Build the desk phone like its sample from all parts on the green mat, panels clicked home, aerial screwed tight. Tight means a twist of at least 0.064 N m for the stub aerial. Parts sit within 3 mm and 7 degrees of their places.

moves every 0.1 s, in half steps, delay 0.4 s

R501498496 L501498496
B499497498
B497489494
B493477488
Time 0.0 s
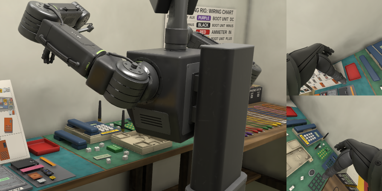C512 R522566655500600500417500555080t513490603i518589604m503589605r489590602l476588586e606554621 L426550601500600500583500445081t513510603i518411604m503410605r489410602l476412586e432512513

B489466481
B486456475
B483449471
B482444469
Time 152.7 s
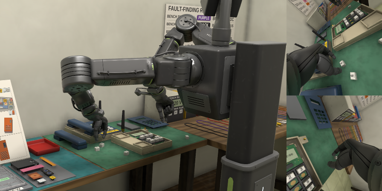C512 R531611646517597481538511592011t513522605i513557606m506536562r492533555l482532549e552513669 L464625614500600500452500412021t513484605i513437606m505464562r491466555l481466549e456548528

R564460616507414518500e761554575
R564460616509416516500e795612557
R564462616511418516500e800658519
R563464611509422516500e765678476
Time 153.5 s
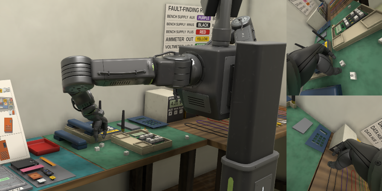C512 R549597685506600495444508583011t513522605i513557606m506536562r492534556l482533550e623517692 L464625614500600500452500412021t513484605i513437606m505464562r491466555l481466549e456548528

hold
hold
R502498498
hold
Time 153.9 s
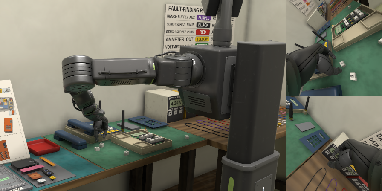C512 R556593699500600499420500561011t513522605i513557606m506536562r492534556l482533550e650539686 L465625614500600500452500412021t513484605i513437606m505464562r491466555l481466549e456548528

L505504497t500496499i500503499l501501501
L509516494498502500500t500491499i500508499m500500499r500500499l501501500
L512526492t500496500i499503500m500500501r500500501l501501501
L509532494t500498500i500502500m500499500
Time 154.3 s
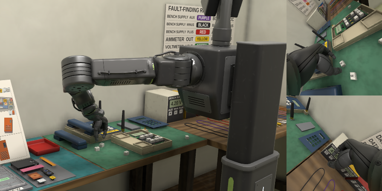C512 R557593700499600500419499559011t513522605i513557606m506536562r492534556l482533550e651541685 L464625614500600500452500412021t513484605i513437606m505464562r491466555l481466549e456548528

L505526497t500495499i500505499m500500498r500500499l500500499
L502516498t500496500i500505500m500500501r500501500l500500501
Lm500500501l500500501
Lt500498501i500503501r500500501
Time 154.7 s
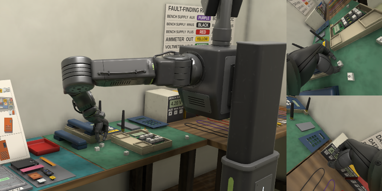C512 R557593700499600500419499559011t513522605i513557606m506536562r492534556l482533550e651541685 L466628613500600499451500413013t513478604i513442605m505464562r491466555l482467549e456549529

Lt500497500i500505500
Lt500495500i500502500
L500488498t500496499i501505499l500500499
L500468498t500494498i501507498m500500497r500500498l500500498e501486494
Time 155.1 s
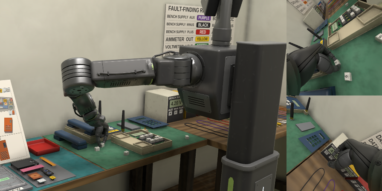C512 R557593700499600500419500559011t513522605i513557606m506536562r492534556l482533550e651541685 L466631613500600499451500413008t513475604i513446605m505464562r492467555l482467550e455550530

L516442501500502500500t501494498l501500498e502476490
L541422508500506500500t501492498i501509498r500500497l501500498e500468490
L579426515500514500500m500500497l501500498e499470506
L616450522500522500500r500500498l500500498e491476535
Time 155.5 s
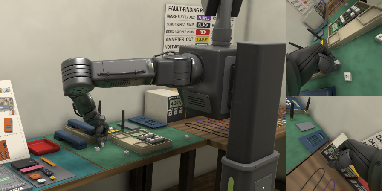C512 R557593700499600500419500559011t513522605i513557606m506536562r492534556l482533550e651541685 L466630613500600499451500413006t513474605i513447606m505463562r492466556l482467550e455550530

L644478527500526500500e486484566
L657494529500528500500m500500498r500499498l500499498e483488590
L651500528500528498500e485494601
L636502525500526498500e489496602
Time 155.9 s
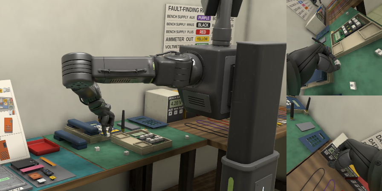C512 R557593700499600500419500559011t513522605i513557606m506536562r492534556l482533550e651540685 L473619615500600500447499415005t513474605i513448606m505463558r492466553l483467547e456546528

L607508518500520498500
L573516512
L540526505502506498500
L518530501
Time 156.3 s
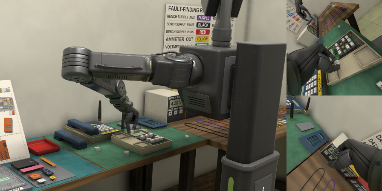C512 R557593700499600500419500559011t513522605i513557606m506536562r492534556l482533550e651541685 L498617620499600499435499424005t513474605i513448606m505463556r492466550l482466545e453543540

L507528497
hold
hold
hold
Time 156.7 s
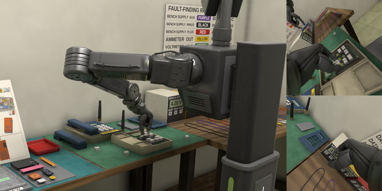C512 R557593700499600500419500559011t513522605i513557606m506536562r492534556l482533550e651541685 L509620622499600499429499429005t513474605i513448606m505463556r492466550l482466545e452544552

hold
hold
hold
hold
L500502500
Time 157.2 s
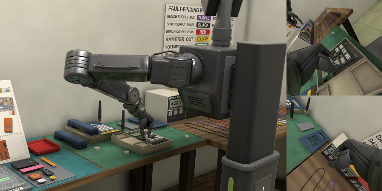C512 R557593700499600500419500559011t513522605i513557606m506536562r492534556l482533550e651541685 L510623622500600500429500429005t513474605i513448606m505463556r492466550l482466545e452547553

hold
L500506500
L500510498t501494499i501506498r500499499
Lt500498500i500502500r500500499
Lt500501500i500499500r500501500
Li500499500r500500501
Lt500502500i500498500
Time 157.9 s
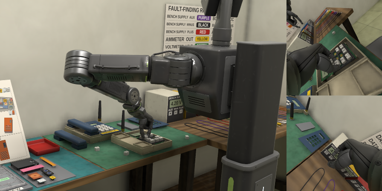C512 R557593700499600500419500559011t513522605i513557606m506536562r492534556l482533550e651541685 L510624622500600500429500429005t513474605i513448606m505463556r492466550l482466545e452547554

Lt500502500i500497500
Lt500505499i499494499m500500501r500500501l500500501
Lt500502499i499496499m500501503r500500502l500501503
Li500498500l500501503
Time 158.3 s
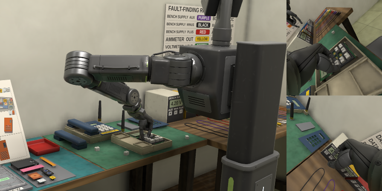C512 R557593700499600500419500559011t513522605i513557606m506536562r492534556l482533550e651541685 L510625622500600500429500429008t512475605i513447606m505463556r492466550l482466545e453548554

Li500501500m500501503r500500502l500501503
L498496498m500500502r500500502
L491482494500502500500m500500502
L476468487m500500502r500500501l500500501
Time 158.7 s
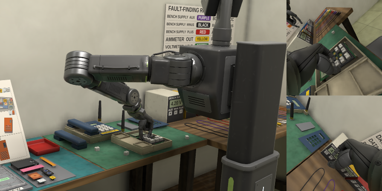C512 R557593700499600500419500559011t513522605i513557606m506536562r492534556l482533550e651541685 L510625622500600500429500429013t512479604i512442606m505464558r492465552l482467547e453548554

L440470475500506500500r500500501
L404480460500510500500t500503501i500498500m500499501
L375492448500514500500t500506501i500495500r500501501
L362498442500516500500t500505500m500499501
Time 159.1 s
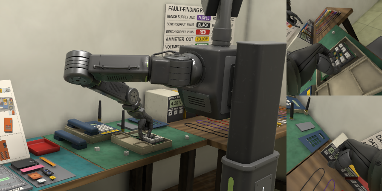C512 R557593700499600500419500559011t513522605i513557606m506536562r492534556l482533550e651541685 L509623622500600500429500430012t512478604i512443606m506464560r492466554l482467549e452547553

L356500441500516500500
L356500441498516500500
L366500445498516500500e510504457
L381506449498514500500
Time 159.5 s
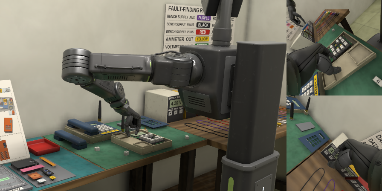C512 R557593700499600500419499559011t513522605i513557606m506536562r492534556l482533550e651541685 L493620616499600500425500434018t512482605i512440606m506464562r492466555l482467550e453544541

L415520464500510500500
L449534476
L478530488
L493518495
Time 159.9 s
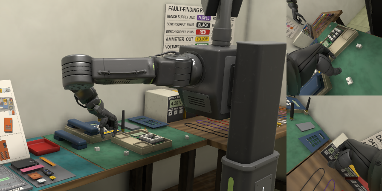C512 R557593700499600500419499559011t513522605i513557606m506536562r492534556l482533550e651541685 L470620606500600500419500441021t512484604i512438606m506463562r492466555l482467550e456547528

hold
hold
hold
hold
